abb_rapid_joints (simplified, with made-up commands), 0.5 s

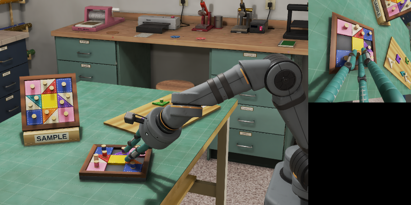R joints -100 73 17 99 -66 51 158, 537 225 46, 67 -28 -69, 64 -26 72, 19. Torso joints 537. Camera 7 1317 641, 36 -87 -34, -93 -38 -2
MoveAbsJ [-99.7,73.1,16.8,98.7,-65.9,50.8,158.5], v10, fine, tool0;
g_MoveTo 18.6;
Set_torso [536.7];

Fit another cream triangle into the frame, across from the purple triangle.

MoveAbsJ [-99.1,72.5,16.2,98.1,-65.1,51.7,156.8], v10, fine, tool0;
g_MoveTo 22.3;
